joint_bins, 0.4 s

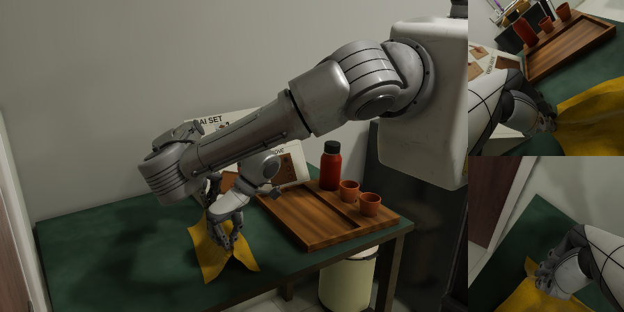R joints 69 -3 -88 69 -123 38 -161, 402 310 87, 0 1 -100, 22 97 1, 0, tips 16 37 134, 24 49 134, 6 49 135, -11 51 131. L joints 41 47 -50 87 94 -65 -64, 605 229 87, 0 0 -100, 7 100 0, 0, tips 16 -39 136, 24 -53 135, 6 -52 136, -11 -52 131. Torso joints 827. Base. Camera -333 789 722, 75 -52 -40, -58 -82 -2

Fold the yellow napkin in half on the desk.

142 140 140 162 128 149 145 0 128 128 128 128 128 128 128 128 128 128 128 128 135 144 136 148 140 113 135 0 128 128 128 128 128 128 128 128 128 128 128 128 128 128 128 128
